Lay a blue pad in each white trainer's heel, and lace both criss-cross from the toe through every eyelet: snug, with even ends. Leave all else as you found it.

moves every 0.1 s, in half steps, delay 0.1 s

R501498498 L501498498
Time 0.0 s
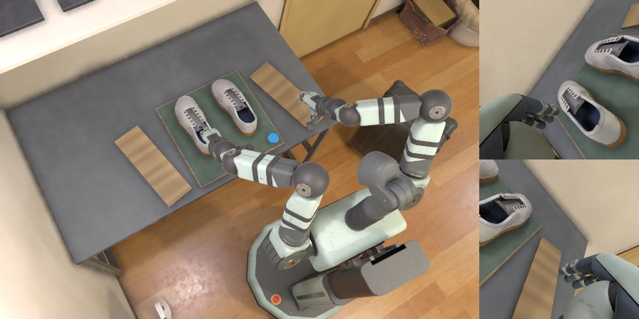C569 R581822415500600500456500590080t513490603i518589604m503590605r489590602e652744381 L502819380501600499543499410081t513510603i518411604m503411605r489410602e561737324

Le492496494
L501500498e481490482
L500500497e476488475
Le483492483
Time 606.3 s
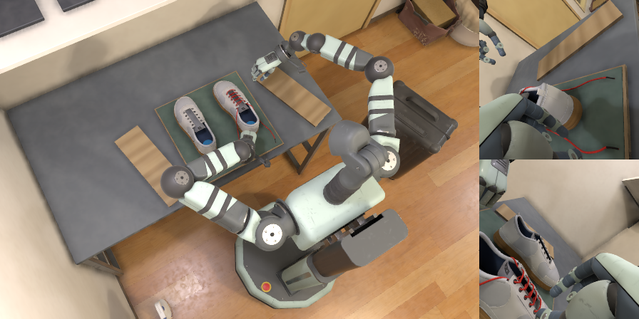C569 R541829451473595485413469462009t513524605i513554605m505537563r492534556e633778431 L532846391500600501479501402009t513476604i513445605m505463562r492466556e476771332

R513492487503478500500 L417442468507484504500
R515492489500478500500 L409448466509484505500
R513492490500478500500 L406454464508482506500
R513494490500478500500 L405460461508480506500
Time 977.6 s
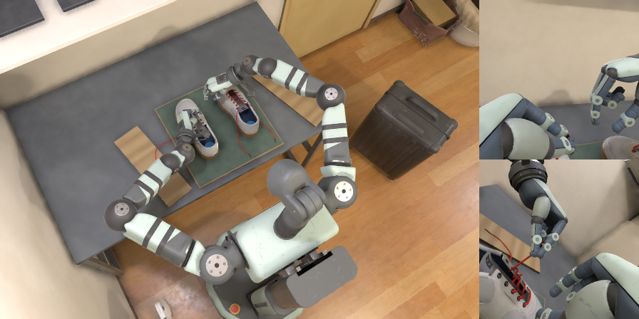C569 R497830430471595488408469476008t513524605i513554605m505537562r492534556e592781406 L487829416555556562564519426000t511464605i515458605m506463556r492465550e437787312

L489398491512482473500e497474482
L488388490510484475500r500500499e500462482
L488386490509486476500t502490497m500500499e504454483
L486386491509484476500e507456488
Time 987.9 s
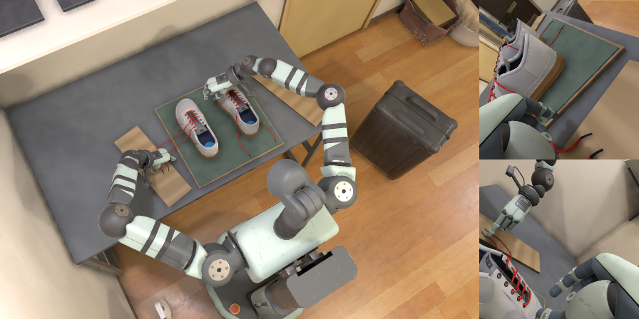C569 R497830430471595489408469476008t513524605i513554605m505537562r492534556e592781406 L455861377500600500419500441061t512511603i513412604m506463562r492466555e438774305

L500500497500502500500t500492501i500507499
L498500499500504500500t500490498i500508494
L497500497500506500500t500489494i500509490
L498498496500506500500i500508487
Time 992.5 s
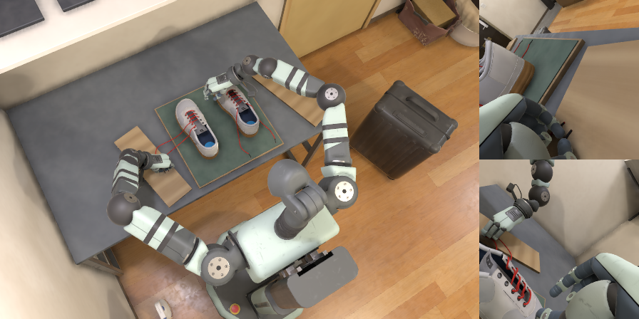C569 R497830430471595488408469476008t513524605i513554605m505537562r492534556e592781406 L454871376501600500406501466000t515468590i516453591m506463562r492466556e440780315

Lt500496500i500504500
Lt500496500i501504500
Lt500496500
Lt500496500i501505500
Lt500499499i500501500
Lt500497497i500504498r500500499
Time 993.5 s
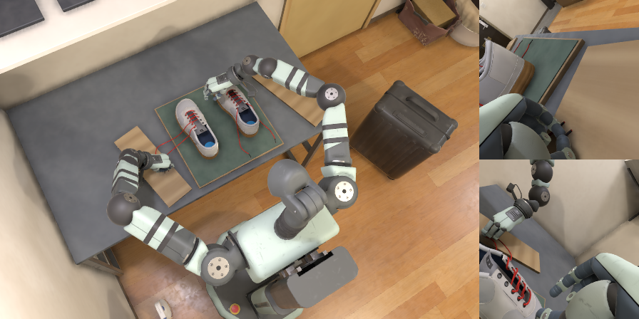C569 R497830430471595488408469476008t513524605i513554605m505537562r492534556e592781406 L454871376500600500406500466000t515464591i516454591m506463560r492466553e440780315

Lt501493496r500500498
Lm500500497r500500498
Lm500500497r500500498
L497506495r500500498
L497500495m500500498r500500498
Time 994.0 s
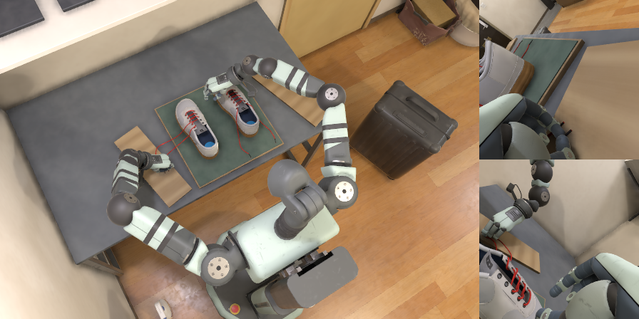C569 R497830430471595489408469476008t513524605i513554605m505537562r492534556e592781406 L454871376500600500406500466000t515464591i516454591m506463556r492466550e440780314

L497492495m500500498r500499498
L498482496
L501474498r500499499
L501476498m500499499r500499499
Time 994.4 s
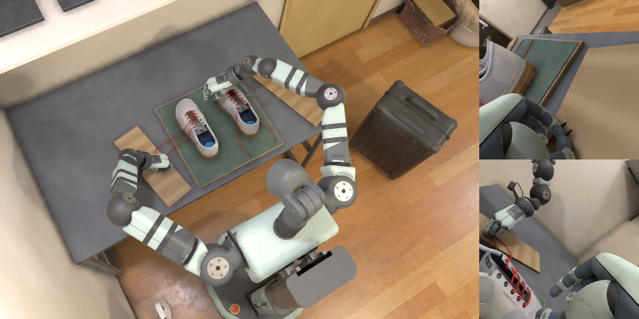C569 R496830430471595488408469476008t513524605i513554605m505537562r492534556e592781406 L453869375500600500406500466000t515464591i516454592m506463553r492465548e440779314

L501480498
L501488498r500499499
hold
L501498498
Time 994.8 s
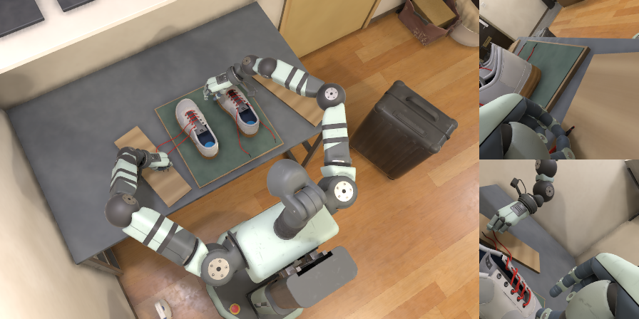C569 R497830430471595489408469476008t513524605i513554605m505537562r492534556e592781406 L453866375500600500406500466000t515464591i516454592m506462553r492464547e440776313

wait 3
R504496498499502502500 L500490503501496496500
R504494498495504503500 L500478510500492490500
R508490496489506507500e515520504 L499460517498484483500
R511486496485510509500e517522504 L498448524498478477500
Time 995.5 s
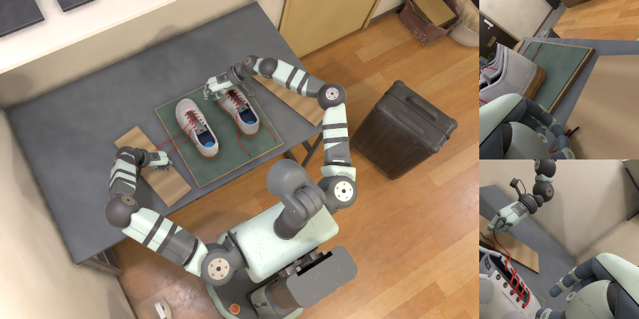C569 R497830430470595487408468478008t513524605i513554605m505537562r492534556e593781406 L453864376503600500407503463000t515464591i516454592m506462553r492464547e440777312

R514482499481514510500e523524503 L497440529499474473500
R515480497480514512500 L498440527499474470500
R515480497477514512500 L497444526499474470500
R515480497477516512500 L497450523499472470500
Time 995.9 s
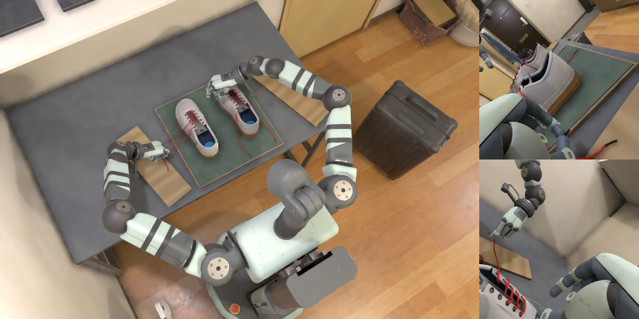C569 R499826429462590479409459490008t513524605i513554605m505537562r492534556e600786407 L453853382521598500416518448000t515464591i516454592m506462553r492464547e437780308

R515480497477516512500 L498456522499472470500
R515478494479516513500 L499456520497472469500
R514478496479514513500 L499458520499474470500
R514480496480514512500 L499460517499474470500
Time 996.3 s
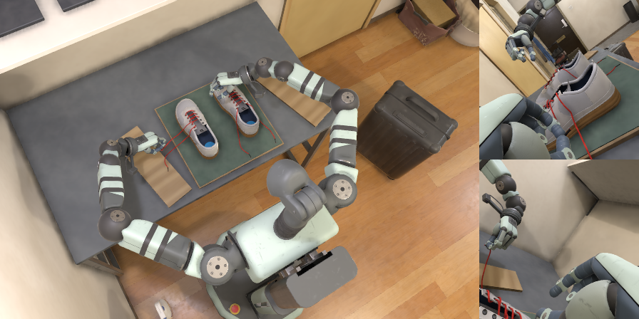C569 R502822429451582470413451508008t513524605i513554605m505537562r492534556e607790407 L453843387542591504434533433000t515464591i516454592m506462553r492464547e435785304

R514482496478514511500 L499462517499472470500
R514480496477516512500 L500462516499472470500
R514480496477516512500 L502462517499472470500
R512482495477514512500 L504462517497474472500e491532480
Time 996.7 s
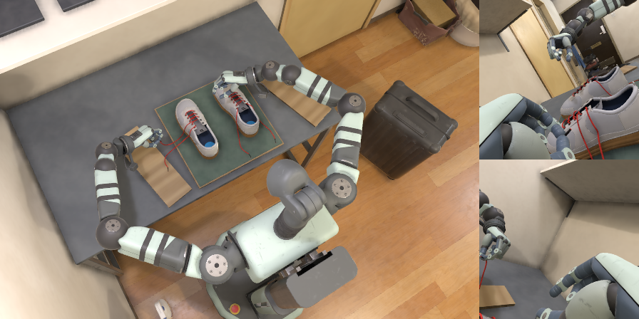C569 R504818428441572463419447525008t513524605i513554605m505537562r492534556e614795405 L453834391558580512456544422000t515464591i516454592m506462553r492464547e432790299

R511480493479514513500 L509460518497474472500
R509480495479516513500 L509460518499472470500
R508480494477516512500 L512458517499472470500
R508480494477516512500 L514458517499472470500
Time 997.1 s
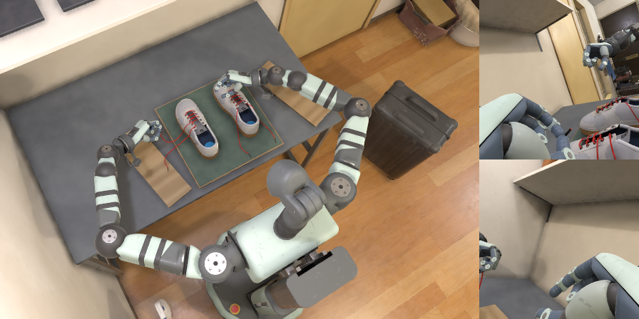C569 R505813427431560460428445542008t513524605i513554605m505537562r492534556e620799404 L455826395570567523481548415000t515464591i516454592m506462553r492464547e431796294

R505478494479516513500 L517456520499474470500
R504480493479514513500 L519456518499474470500
R502480491477514512500 L520456519499472470500
R499480492478516511500 L522456518499472470500
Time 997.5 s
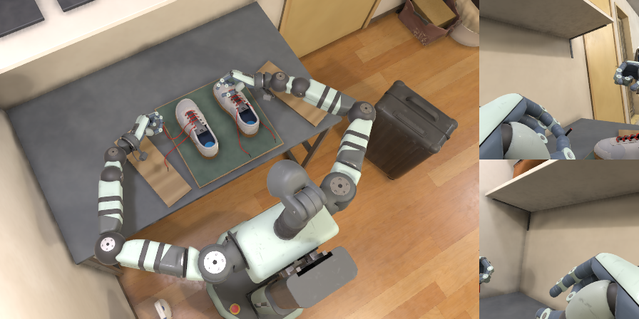C569 R506809426422547459438447558008t513524605i513554605m505537562r492534556e624801402 L458817400578552536508548413000t515464591i516454592m506462553r492464547e430799290

R498478490478516511500 L524454518499472470500
R496478489479514513500e503518497 L526452519497474472500
R495478491479514513500 L527452520497474472500
R492480491479516513500 L529452521500472472500e501506508
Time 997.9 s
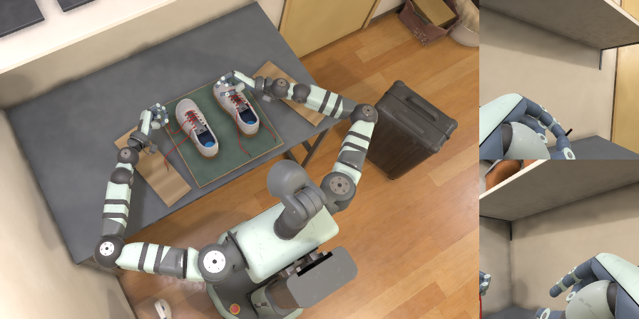C569 R505804425414533462449453572008t513524605i513554605m505537562r492534556e626804401 L463807404579536550535541416000t515464591i516454592m506462553r492464547e430799288

R490478490478516511500 L529454519500472472500e501504514
R489480488478516511500 L529452519497474472500e504502524
R487476487479516513500 L530448520499472470500e504494529
R486478486479514513500 L530452520499472470500
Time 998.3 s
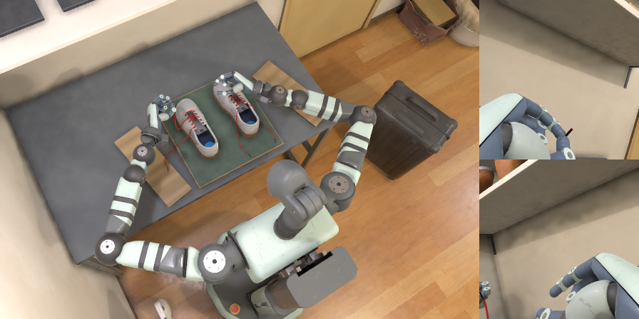C569 R503800423408522466460460583008t513524605i513554605m505537562r492534556e625806401 L468798409574523563555532423000t515464591i516454592m506462553r492464547e430799291

R483476486477514512500 L532452518497472472500
R482478488477516512500 L530452520497472472500
R480476486479516513500 L530450520499472473500
R480478486480516512500 L530450520499474473500
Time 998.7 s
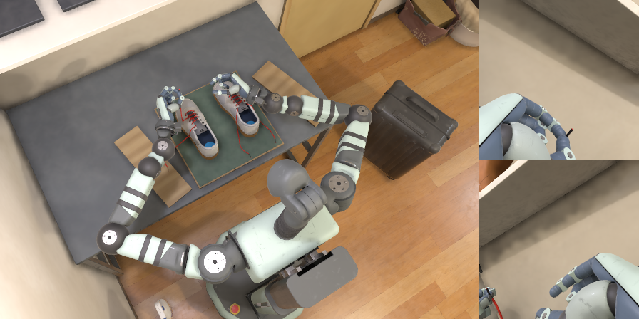C569 R499794421403506475475473593008t513524605i513554605m505537562r492534556e622807402 L474786414563508577576514437000t514464591i516454592m506462553r492464547e432796299

R480476483480514512500 L525448513499480479500
R482476485478514511500 L519448508500488487500
R479476485477516512500 L512456502
R476476485480516512500 L508468499500498497500
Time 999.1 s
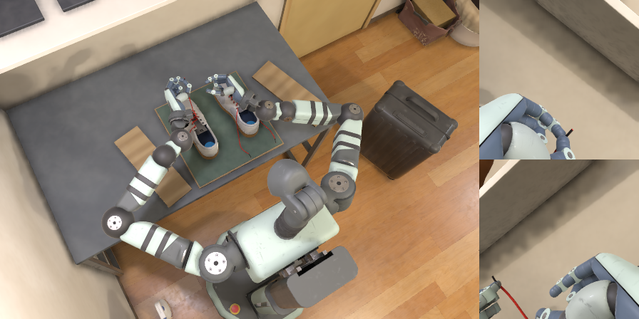C569 R495790419401495486487486598008t513524605i513554605m505537562r492534556e615808404 L479776418552500585585501448000t514464591i516454592m506462553r492464547e436790308

R470478486481514510500 L504482498
R468480489486510507500 L503494497
R469486493493506505500e455510504 L501506496
R477492497 L500512497
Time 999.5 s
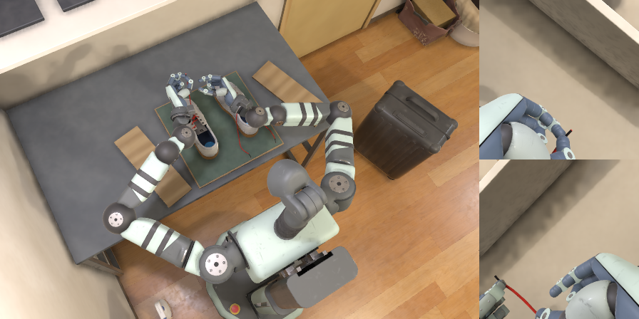C569 R489785417401487497497499600008t513524605i513554605m505537562r492534556e605808406 L480772418551500586586499449000t514464591i516454592m506462553r492464547e437787310

L501510498
R498498499500500500500
hold
hold
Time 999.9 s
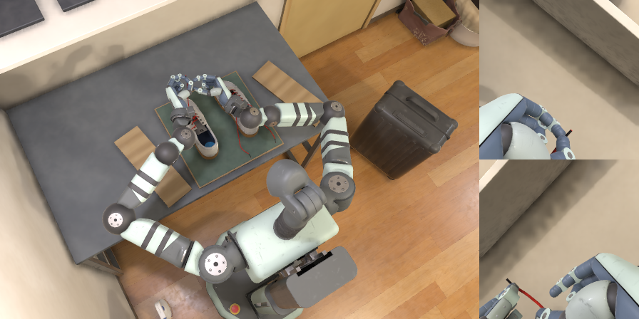C569 R486784417401486498498500600008t513524605i513554605m505537562r492534556e601810407 L480774418551500586586499449000t514464591i516454592m506462553r492464547e436788310

hold
hold
hold
hold
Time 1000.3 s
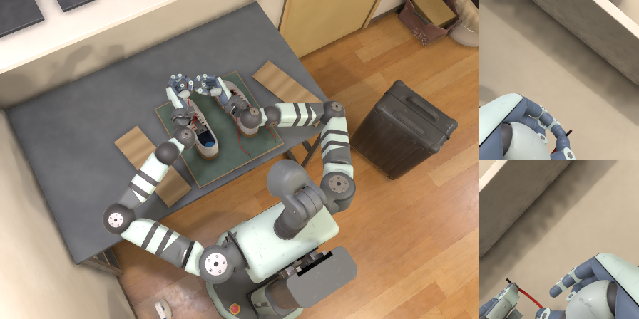C569 R486784417401486498498500600008t513524605i513554605m505537562r492534556e601810407 L480774418551500586586499449000t514464591i516454592m506462553r492464547e436788310

hold
hold
hold
hold
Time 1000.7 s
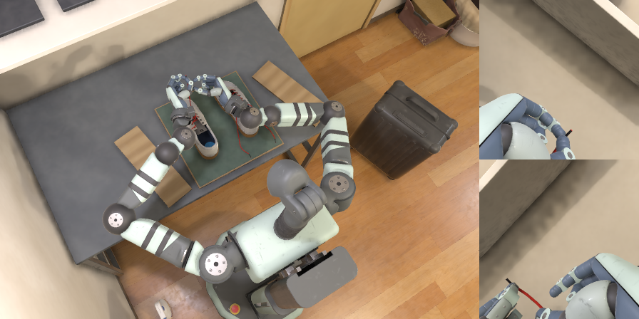C569 R486784417401486498498500600008t513524605i513554605m505537562r492534556e601810407 L480774418551500586586500449000t514464591i516454592m506462553r492464547e436788310

hold
hold
hold
hold
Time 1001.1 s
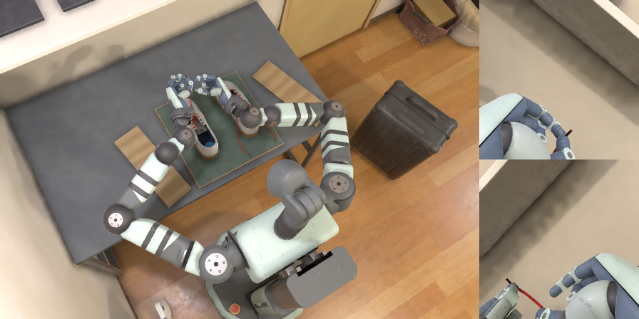C569 R486784417401486498498500600008t513524605i513554605m505537562r492534556e601810407 L480774418551500586586500449000t514464591i516454592m506462553r492464547e436788310

hold
hold
hold
hold
